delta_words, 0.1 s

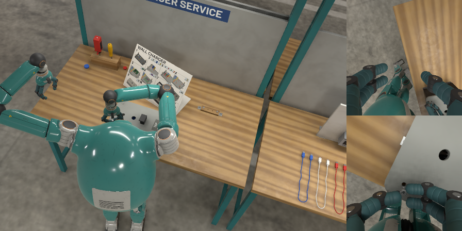R -218 1628 1089, 0 100 0, 98 0 21, 6, tips 0 -13 129, 12 10 130, -12 10 130. L -542 1419 1123, 0 100 0, 59 0 81, 55, tips 0 37 146, 12 -36 147, -12 -35 146. Base. Camera 1737, 6 81 58, 100 -8 0

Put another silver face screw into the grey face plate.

R down 1 away 1 tipaway 0 close 1t500501500i500499500m500500500 L right 0 close 1t500500500i500501500m500500500 B500500500
